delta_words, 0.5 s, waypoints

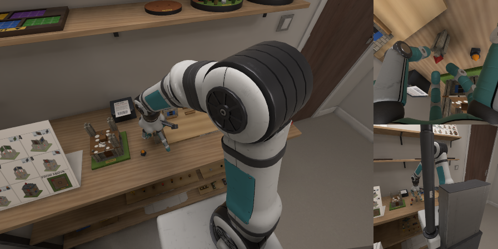R -152 614 492, -11 95 29, -94 0 -35, 39, tips 0 -28 147, 112 -36 129, 16 22 146, -16 22 146, -112 -36 130. Base. Head -18 49. Camera 717, 0 76 65, 100 0 0

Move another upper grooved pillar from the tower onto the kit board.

R left 135 up 90 near 73 cw 2 open 1t500500500i500500499m500500500r500501500l499500500 B500500500 E501500
